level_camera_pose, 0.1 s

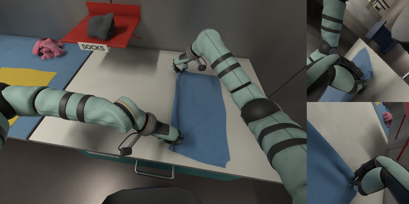R 138 426 497, 22 95 21, -93 14 33, 5, tips 14 32 104, 18 50 105, 3 49 105. L 67 423 143, 28 96 2, -96 27 11, 5, tips 13 -31 104, 18 -49 105, 3 -47 105. Base. Head -3 42. Camera 1286, 1 81 59, 100 -1 0
R534606374522595521407514533005t500500500i500500500m500500500 L517606286528596502404527511005t500500500i500500500m500500500 B500500500 E500500

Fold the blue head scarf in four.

R532605375522595521407514533040t499482501i499515499m500515500 L514604286527596502404527511040t500517501i500484500m500483500
